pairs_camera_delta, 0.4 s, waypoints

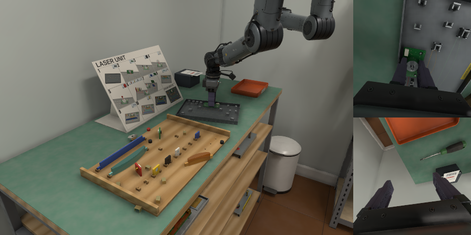R 387 -382 1453, -36 65 67, -65 34 -68, 94. L 169 -73 1228, 1 90 44, -28 42 -86, 27. Base. Camera 499, 0 -90 -44

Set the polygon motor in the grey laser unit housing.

R: position x=+0 y=+0 z=+0 | L: position x=+0 y=+4 z=+3 rotation rx=+0.1 ry=-0.1 rz=+0.1 grip=-27 | base forward=+0 left=+0 turn_left=+0.0
